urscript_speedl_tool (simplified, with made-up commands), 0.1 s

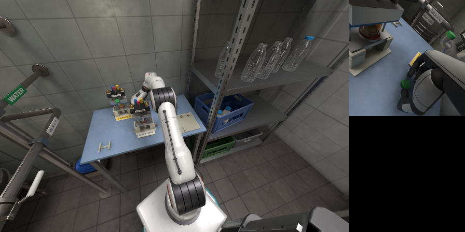R -269 653 697, 1 100 0, -87 0 -50, 24, tips 24 35 154, 24 98 156, 9 62 105, -14 57 94, -31 55 84. Base. Camera 1461, 0 70 71, 100 0 0

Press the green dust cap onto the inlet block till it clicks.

speedl(in_tool([0.004, 0.002, 0.007, 0.00, 0.00, 0.00]), a=5)
rq_move(212)
set_thumb([0.000, 0.000, 0.000])
set_index([0.000, 0.000, 0.000])
set_middle([0.000, 0.000, 0.000])
set_ring([0.000, 0.000, 0.000])
set_little([0.000, 0.000, 0.000])
set_base([0.000, 0.000, 0.00])
